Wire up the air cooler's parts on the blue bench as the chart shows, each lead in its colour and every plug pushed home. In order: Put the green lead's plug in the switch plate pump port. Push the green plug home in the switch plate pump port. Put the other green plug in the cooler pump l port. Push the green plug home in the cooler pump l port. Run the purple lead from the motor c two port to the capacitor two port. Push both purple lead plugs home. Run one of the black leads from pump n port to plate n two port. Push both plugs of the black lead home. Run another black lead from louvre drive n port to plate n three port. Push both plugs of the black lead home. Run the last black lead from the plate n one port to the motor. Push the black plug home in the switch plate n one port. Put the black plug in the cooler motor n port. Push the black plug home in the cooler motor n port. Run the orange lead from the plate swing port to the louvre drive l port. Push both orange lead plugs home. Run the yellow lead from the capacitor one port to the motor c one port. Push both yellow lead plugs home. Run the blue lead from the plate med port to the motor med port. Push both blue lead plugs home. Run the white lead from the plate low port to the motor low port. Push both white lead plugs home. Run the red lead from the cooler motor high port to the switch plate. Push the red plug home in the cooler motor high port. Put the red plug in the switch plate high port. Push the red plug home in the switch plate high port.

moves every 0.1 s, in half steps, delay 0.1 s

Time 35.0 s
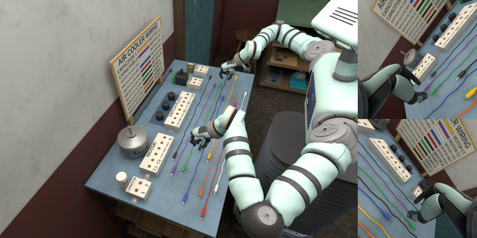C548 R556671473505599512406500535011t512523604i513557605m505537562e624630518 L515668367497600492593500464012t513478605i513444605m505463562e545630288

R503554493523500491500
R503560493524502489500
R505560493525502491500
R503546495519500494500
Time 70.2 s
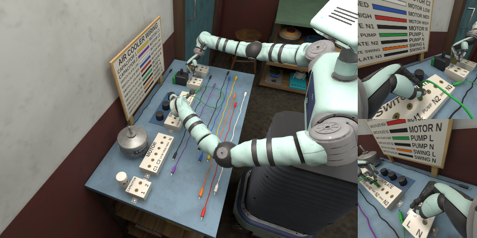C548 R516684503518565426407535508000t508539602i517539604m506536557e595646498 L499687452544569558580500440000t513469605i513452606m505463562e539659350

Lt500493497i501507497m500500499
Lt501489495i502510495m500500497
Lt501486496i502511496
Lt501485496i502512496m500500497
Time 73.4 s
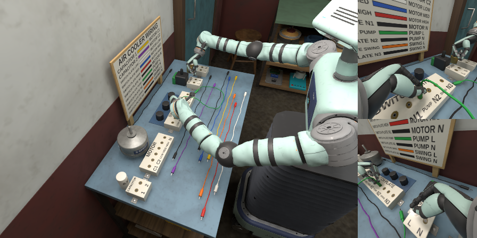C548 R517683502519567428406533506000t508538602i518540604m506536557e594645498 L499689452543568559580501440000t515468605i514455606m505462552e540660351

R518472488509474517500t501481501i498519501m500500505
R520472488510472518500t501487501
R522474490510472518500t501494500i498508499
R521482492510470518500i499503500
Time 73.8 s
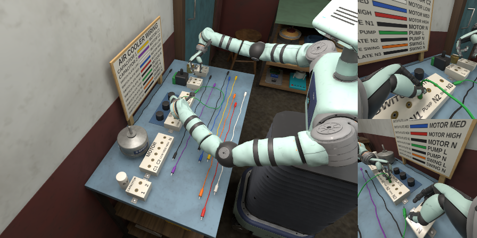C548 R522677500523576439403519487016t510519604i516559606m506536562e601649502 L499689452543568559580501440000t515468605i514455606m505462552e540660351

R520492490510470518500t501500500i498500499
R519496492509470517500t501500501
R519498494509470517500i498499500
R519498492510470518500
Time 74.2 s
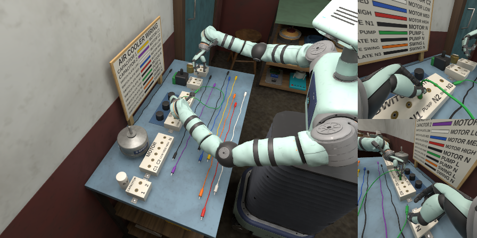C548 R527677499524584451406507466016t511519604i514559605m506536563e603651503 L499689452543568559580501440000t515468605i514455606m505462552e540660351

R521498492510470518500t502501500i499499500
R521500494510472518500
R519500494512472518500
R519500492512470518500
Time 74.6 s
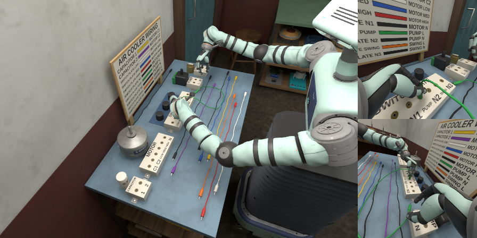C548 R531677499521590461414498449015t513520604i513558606m506536563e606653503 L499689452543568559580501440000t515468605i514455606m505462552e540660351

R521500492510470518500
R521500492509472517500
R521500492509470517500
R521500494510470518500
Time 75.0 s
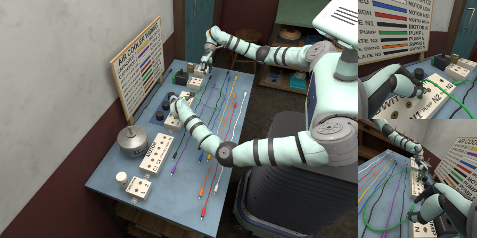C548 R537678497514596475431491428014t513520604i513558605m506536563e611656504 L499689452543568559580501440000t515468605i514455606m505462552e540660351

R521500494512470518500
R521500494512470518500
R519500494510472518500
R519502494509472517500
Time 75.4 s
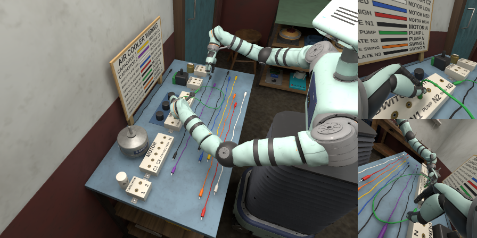C548 R541678497505599484448489415014t513520604i513558605m506536563e613658505 L499689452543568559580501440000t515468605i514455606m505462552e540660351

R515506495511470516500e505516493
R507514497512470518500
R502518498510470518500
R498522498510472518500
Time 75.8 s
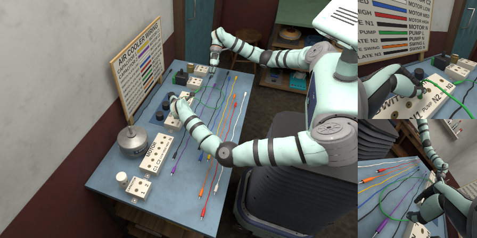C548 R543680496493599492470490405014t513520604i513558605m506536563e615662504 L499689452543568559580501440000t515468605i514455606m505462552e540660351

R496526501512472518500
R496526501512470518500
R496526499511472516500
R496530499509476515500
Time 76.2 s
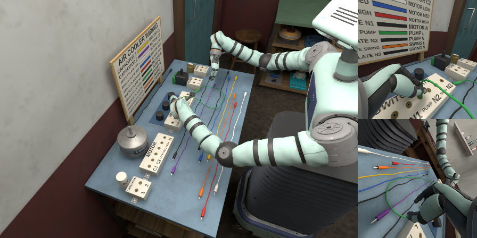C548 R542687497479598497495496400014t513520604i513558605m506536563e614666500 L499689452543568559580501440000t515468605i514455606m505462552e540660351

R496534501509480513500
R498542498505488507500
R500546498e495524474
R498540498500500502500
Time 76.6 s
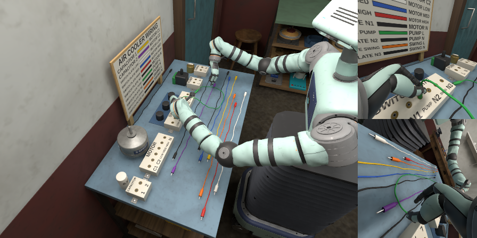C548 R542695497473596498505500400014t513520604i513558605m506536563e614669498 L499689452543568559580501440000t515468605i514455606m505462552e540660351

R498532498
R500522498
R500512500
R500506500
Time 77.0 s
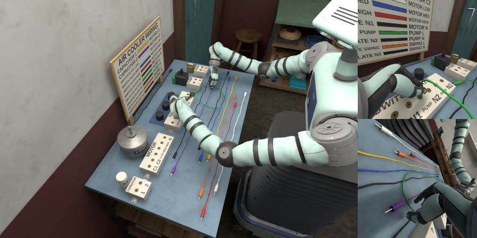C548 R542701497472596498505500400014t513520604i513558605m506536563e614673494 L499689452543568559580501440000t515468605i514455606m505462552e540660351

hold
hold
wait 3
R496500501
R494500501
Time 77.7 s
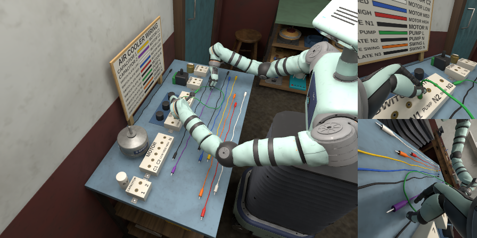C548 R542702497472596499505500400014t513520604i513558605m506536563e614673493 L499689452543568559580501440000t515468605i514455606m505462552e540660351

hold
hold
hold
Rt500504500i500495500
hold
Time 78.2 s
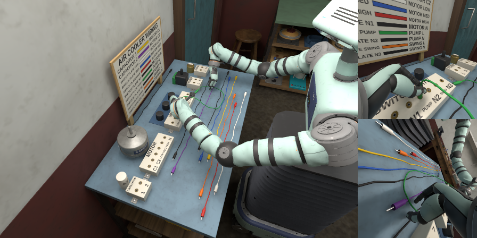C548 R541702497472596499505500400014t513521604i513558605m506536563e613673493 L499689452543568559580501440000t515468605i514455606m505462552e540660351

Rt500504500i500495500
Rt500504500i500495500
R498498500t500504500i500495500
Ri500494500
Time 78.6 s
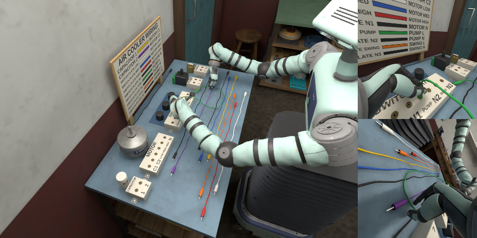C548 R541702497472596499505500400006t513525604i513552606m506536563e613673493 L499689452543568559580501440000t515468605i514455606m505462552e540660351

Rt499504500i500494500
Rt500504500i501494500
Rt500504500i501494499
Rt500504500i501495499
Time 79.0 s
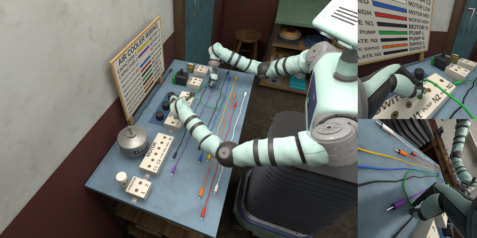C548 R541702498472596499505500400000t513529604i514546606m506536563e613673493 L499689452543568559580501440000t516468605i514455606m505462552e540660351

Rt500504500i501494498
Rt500505500
Rt500506500
Rt500506500
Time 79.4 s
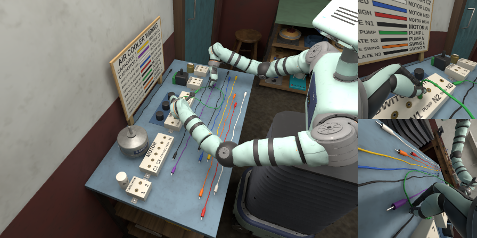C548 R541702498472596499505500400000t513532605i514544606m506536563e613673493 L499689452543568559580501440000t516468605i514455606m505462552e540660351

Rt500505498
Rt501510496i502488496m500500498
Rt501515494i503483493m500500497
hold
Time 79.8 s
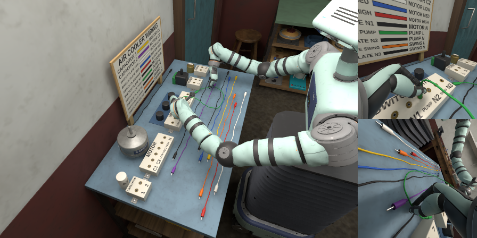C548 R541702498472596499505500400000t513533605i514543606m506536562e613673493 L499689452543568559580501440000t516468605i514455606m505462552e540660351

Rm500500497
Rm500500497
hold
R500498498m500500497
R504494497
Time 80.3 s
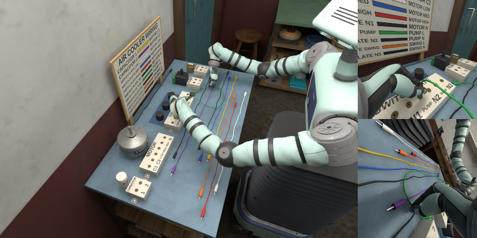C548 R541702498472596499505500400000t513534605i514542605m506536557e613673493 L499689452543568559580501440000t516468605i514455606m505462552e540660351

R509486494m500500497
R517480491
R526476487500504500500m500500498
R537478481500510498500m500501498
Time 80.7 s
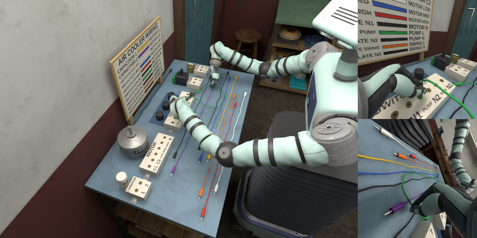C548 R544699496472596499504500400000t513534605i514542605m506537554e618674495 L499689452543568559580501440000t516468605i514455606m505462552e540660351

R546484475500518498500e555526501
R554492471498524498500e564534492
R555496471498526500500e569534487
R554500471498526500500e566530483
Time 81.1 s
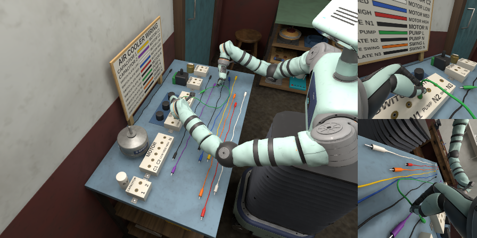C548 R553696492473596503492501400000t513534605i514542605m506537553e629678495 L499689452543568559580501440000t516468605i514455606m505462552e540660351

R548508474498522498500e559528478
R542514477500518498500e550526476 L504522497
R539518478500516498500e546526473
R531518482498512498500
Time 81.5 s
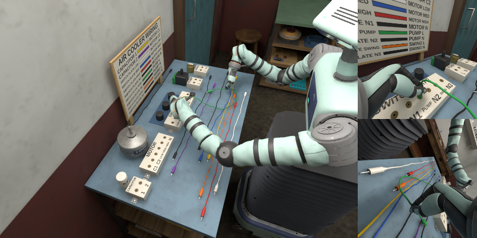C548 R566698486473596508473501404000t512534605i514542605m506537553e645686489 L499689452543568559580501440000t516467605i514455606m505462552e540660352

R522514488500508500500
R513510493500506500500
hold
hold
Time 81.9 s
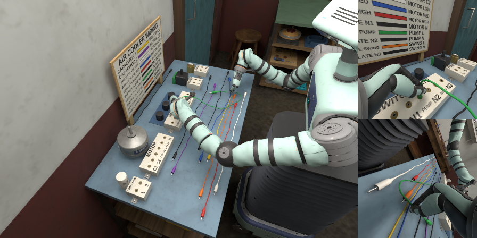C548 R570701484474596509467500406000t512534605i514542605m506537553e649689486 L499689452543568559580501440000t516467605i514455606m505462552e540660352

R498498498
hold
hold
L503518495i502514495
